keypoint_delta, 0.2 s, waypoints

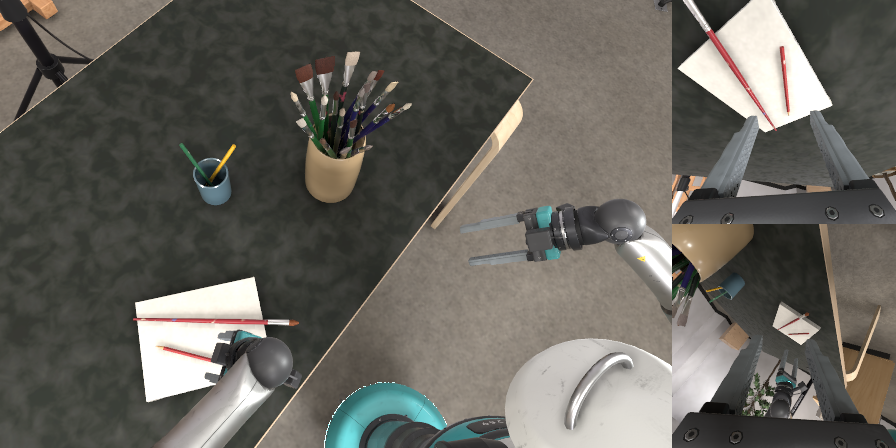R 321 778 279, -78 63 3, 35 46 -82, 50. L -120 910 97, -42 90 13, -24 3 -97, 60. Camera 1068, 9 93 37, 99 -10 0

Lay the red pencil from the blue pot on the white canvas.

R500500500 L501492500499500500499501500
